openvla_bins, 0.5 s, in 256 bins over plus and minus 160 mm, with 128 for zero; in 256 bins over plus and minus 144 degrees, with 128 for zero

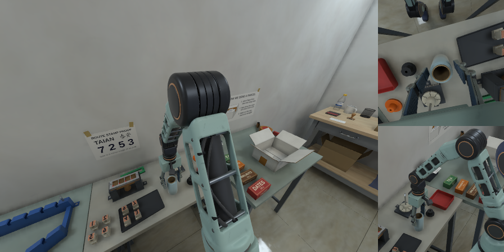R -93 302 686, -1 87 49, -87 23 -43, 74. Base. Camera 1541, 0 -86 -50

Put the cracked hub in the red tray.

128 102 113 128 128 128 136 128 128 128
